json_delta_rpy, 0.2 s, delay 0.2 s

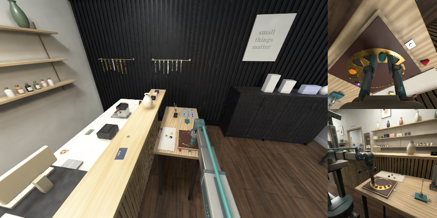R 804 35 42, 5 7 -100, -78 63 0, 26. Camera 45 184 794, 86 14 -49, 16 -99 0

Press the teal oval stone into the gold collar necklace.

{"arm": {"position": {"x": 0.0, "y": 0.0, "z": 13.0}, "grip": 0.00}}
